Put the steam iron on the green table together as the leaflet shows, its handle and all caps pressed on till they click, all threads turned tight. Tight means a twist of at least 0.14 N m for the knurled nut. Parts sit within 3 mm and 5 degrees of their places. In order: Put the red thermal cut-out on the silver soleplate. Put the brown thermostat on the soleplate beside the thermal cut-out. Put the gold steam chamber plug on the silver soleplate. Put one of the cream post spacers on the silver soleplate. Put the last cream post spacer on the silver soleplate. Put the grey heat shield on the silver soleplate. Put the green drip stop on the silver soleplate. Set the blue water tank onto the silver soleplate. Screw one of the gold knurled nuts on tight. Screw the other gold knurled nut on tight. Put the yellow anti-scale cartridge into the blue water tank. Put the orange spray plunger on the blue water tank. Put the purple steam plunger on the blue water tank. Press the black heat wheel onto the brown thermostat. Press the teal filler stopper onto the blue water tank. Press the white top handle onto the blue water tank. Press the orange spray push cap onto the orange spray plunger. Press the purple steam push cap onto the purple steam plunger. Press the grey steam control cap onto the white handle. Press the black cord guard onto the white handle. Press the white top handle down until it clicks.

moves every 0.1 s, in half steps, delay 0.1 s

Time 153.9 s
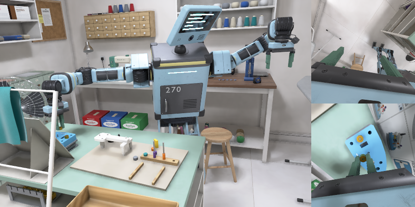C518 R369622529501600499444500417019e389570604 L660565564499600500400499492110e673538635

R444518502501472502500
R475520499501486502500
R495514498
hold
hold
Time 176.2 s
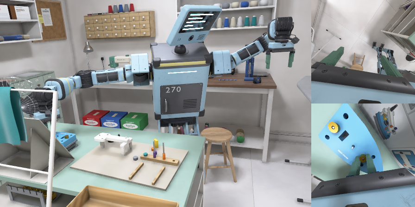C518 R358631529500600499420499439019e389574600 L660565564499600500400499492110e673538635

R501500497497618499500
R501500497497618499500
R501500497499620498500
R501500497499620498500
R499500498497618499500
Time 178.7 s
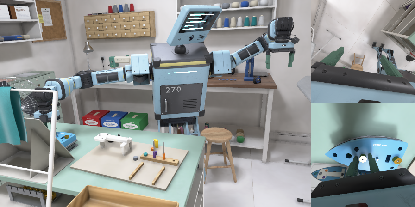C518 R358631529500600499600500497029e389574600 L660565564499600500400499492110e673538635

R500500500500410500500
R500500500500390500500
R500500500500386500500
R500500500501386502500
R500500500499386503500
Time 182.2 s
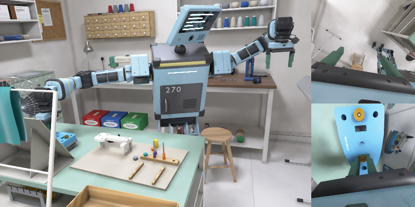C518 R358631529500600499470499405020e389575601 L660565564500600500400500492110e673538635

R501502497499614498500
R501500497499612498500
R501500497499612498500e500494500
R501500497499614498500
R501500497499614498500
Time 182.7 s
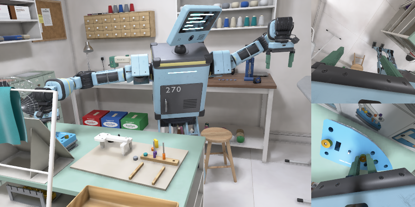C518 R358631529500600499402499479020e389575600 L660565564499600500400499492110e673537635

R499500498499614498500
R499500498497614499500
R499500498497612499500
R499500498499610498500
R499500498499588498500
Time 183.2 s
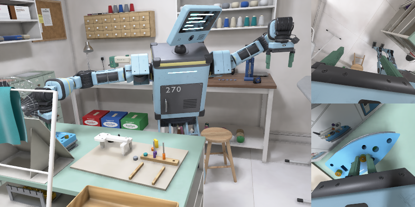C518 R358631529500600499433501574020e389574600 L660565564499600500400499492110e673537635

R499500498500560500500
R499500498498542501500
R499500498498538501500
R499500498500538500500
R499500498499538498500
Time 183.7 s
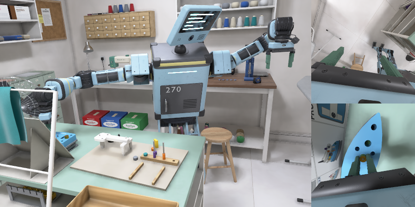C518 R358631529500600499485501599020e389575600 L660565564499600500400499492110e673537635

R499500498499538498500
R499500498500538500500
R499500498498538501500
R499500498498538501500
R499500498500538500500
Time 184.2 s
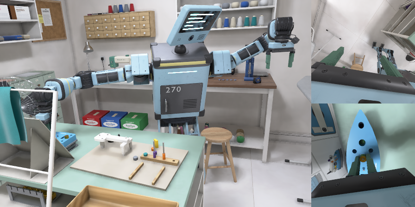C518 R358631529500600499524501597020e389575600 L660565564499600500400499492110e673537635

R499500498500538500500
R499500498500538500500
R499500498500538500500
R500500500500538500500
R500500500500538500500
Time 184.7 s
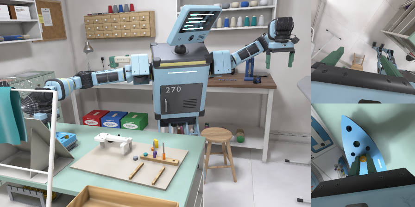C518 R358631529500600499556501583020e389575600 L660565564499600500400499492110e673537635

R500500500500530500500
R499500498500520500500
R499500498500514500500
R499500498500514500500
R500500500500514500500
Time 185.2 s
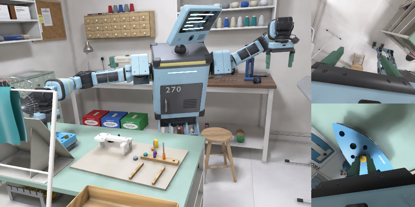C518 R358631529500600499572501570020e389575600 L660565564499600500400499492110e673537635

R500500500500514500500
R500500500500500500500
hold
hold
hold
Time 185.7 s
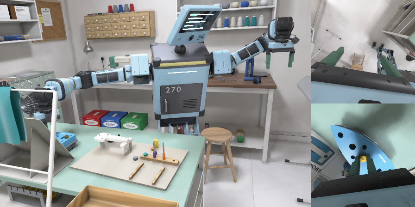C518 R358631529500600499575500566019e389575600 L660565564499600500400499492110e673537635

hold
R500500500500500500510
R500500500500500500508
hold
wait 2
R500490500
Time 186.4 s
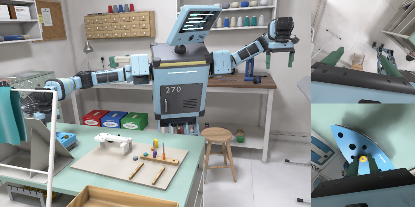C518 R358631529500600499575501566027e389575600 L660565564499600500400499492110e673537635

R500472500
R523462498500492500500
R563460493500480500500
R595470491500472500500
R614482488500468500500
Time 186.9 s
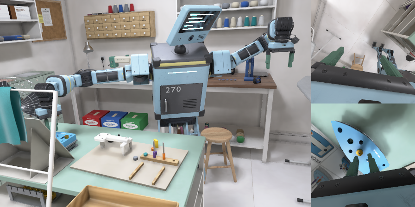C518 R364624528500600499570501571027e389572602 L660565564500600500400500492110e673537635

R620492488500466500500
R623498489502464499508
R625500488502466499500
R624500486499466498500
R621500485499466498500
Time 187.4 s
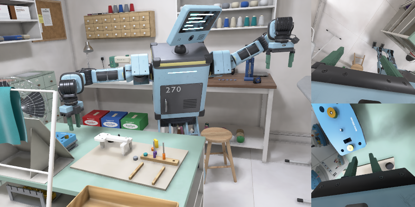C518 R396622525499600500545501589035e389572602 L660565564500600500400500492110e673537635

R624500486502466499500
R624500486502466499500e527560436
R624502486500464500500e534552431
R621500485500466500500e534530431
R622502487502466499500e537510428
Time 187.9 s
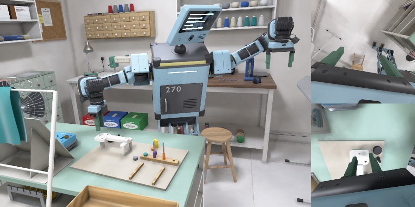C518 R429621521500600499515501599035e395587587 L660565564500600500400500492110e673537635

R621498485500466500500e538492427
R622502487499466498500e543490427
R622502487501466497500e552490422
R622502487502466499500e559490424
R620508488500466500500e566484425
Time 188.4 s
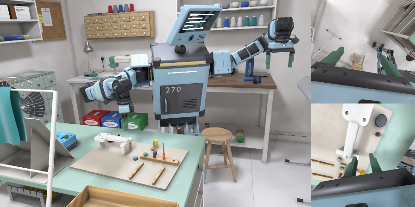C518 R465622516500600500479500598035e410586562 L660565564500600500400500492110e673537635

R621514485499466498500e573494430
R607528487499468498500e572512442
R586540490500472500500
R553544495500480500500
R523534498499490498500
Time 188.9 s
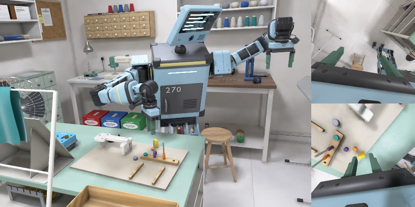C518 R493629513499600500452500588035e426588548 L660565564500600500400500492110e673538635

R504520500499496498500
R500508500
hold
hold
R500502500
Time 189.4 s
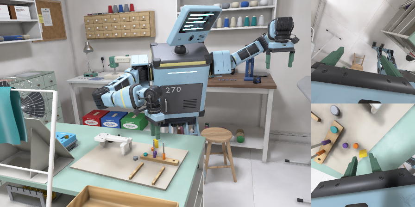C518 R494632513500600499450500586035e427590548 L660565564499600500400499492110e673538635

R500514500
R498526501
R498528501
R500522500502498499500
R501512502
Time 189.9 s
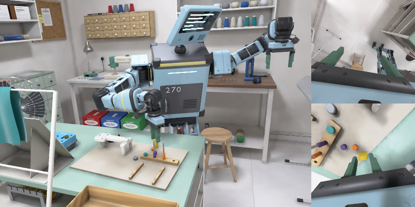C518 R494637513500600500450500586035e426592549 L660565564499600500400499492110e673538635

R500504500500500500500
R500500500
R500500500500500500465
hold
hold
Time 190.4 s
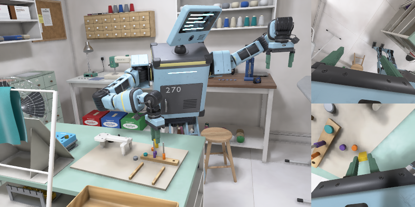C518 R494638513500600500449500586025e426592549 L660565564499600500400499492110e673538635

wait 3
R500494500
R498484501500502500500
R494456501500506500500
R485430501500514500500
R457414503500520500500e468448511
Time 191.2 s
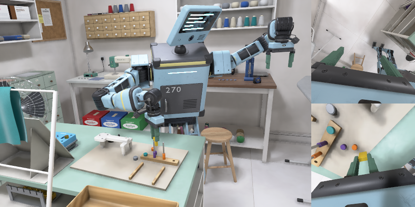C518 R494634513500600500451500587025e426591549 L660565564499600500400499492110e673538635

R425414504500522500500e443432529
R397434507500524500500e428446549
R383460509502526499500e424470564
R374480509502526499500
R372490509501524502500
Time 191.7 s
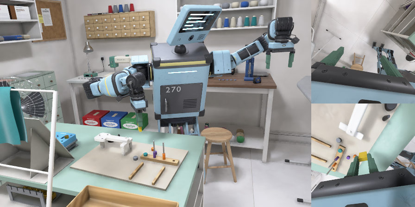C518 R472615515501600500470500595025e411578559 L660565564499600500400499492110e673537635

R372498509501524502500
R372500509501524502500
R370502510500524500500
R371500508498524501500
R371500508499526503500
